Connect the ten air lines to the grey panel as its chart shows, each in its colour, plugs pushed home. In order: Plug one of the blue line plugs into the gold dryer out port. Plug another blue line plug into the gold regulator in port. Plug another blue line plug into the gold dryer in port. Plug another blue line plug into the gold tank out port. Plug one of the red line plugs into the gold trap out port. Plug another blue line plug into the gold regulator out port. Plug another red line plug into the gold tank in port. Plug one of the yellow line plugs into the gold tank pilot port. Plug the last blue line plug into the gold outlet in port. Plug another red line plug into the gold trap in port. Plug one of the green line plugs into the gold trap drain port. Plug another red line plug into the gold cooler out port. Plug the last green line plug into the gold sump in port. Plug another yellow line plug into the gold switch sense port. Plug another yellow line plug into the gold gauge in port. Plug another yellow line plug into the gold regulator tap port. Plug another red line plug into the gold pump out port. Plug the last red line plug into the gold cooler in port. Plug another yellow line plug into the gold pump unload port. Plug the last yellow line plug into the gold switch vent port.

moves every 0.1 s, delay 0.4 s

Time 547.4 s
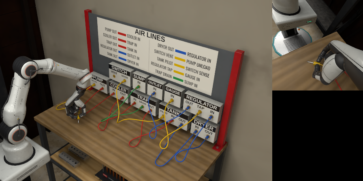C532 R409794637530593479406532510000t525551654i526580656m509564589r486561579l469559572e361673583

R508490510513525498500
R508491510513525498500
R508491510512524498500
R508491511512525498500
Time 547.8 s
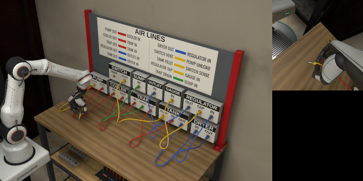C532 R413789642528595489422530554000t525551654i527580656m509564589r486561579l469559572e356670575

R508491511513525499500
R508491511513525499500
R508491512512525499500
R508490513512525500500
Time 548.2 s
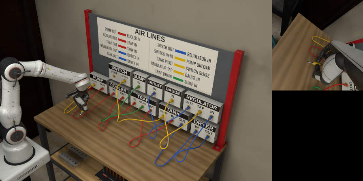C532 R417785647527596495449519584000t525551654i527580656m509564589r486561579l469559572e350667568

R508490513512525500500t503515493
R508490513512525500500
R508490513512525501500
R508489513512525501500
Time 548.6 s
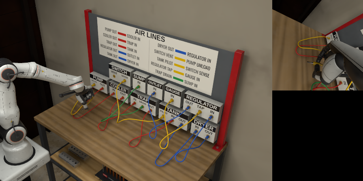C532 R421782653527596501486503599000t525551654i527580656m509564589r486561579l469559572e344666563

R509488514512525501500
R509487515512525502500
R508487515511525503500
R508486515511525503500
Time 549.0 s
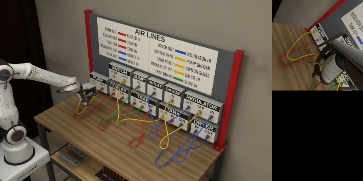C532 R425778659527596507524486596000t525551654i527580656m509564589r486561579l469559572e340666561

R508486515511525503500
R509486516511525503500
R509487516510525503500
R510487516510525504500
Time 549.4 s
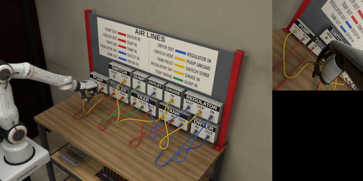C532 R430773665527595514559472576000t525551654i527580656m509564589r486561579l469559572e340666561

R510488516511526505500
R510489516510525505500
R510489516510525504500
R510489516510525505500
